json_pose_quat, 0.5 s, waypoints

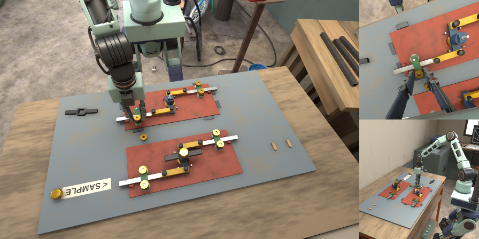R 492 -99 67, 0 0 -100, 3 100 0, 30. Base. Camera 863 -27 615, -51 12 -85, 20 98 2
{"arm": {"position": [0.492, -0.099, 0.067], "rotation": [0.001, -0.017, -1.000, 0.001], "gripper": 0.030}, "base": [0.000, 0.000, 0.000]}

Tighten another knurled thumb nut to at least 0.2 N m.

{"arm": {"rotation": [0.002, 0.031, -1.000, 0.002], "gripper": 0.013}, "base": [0.000, 0.001, 0.000]}
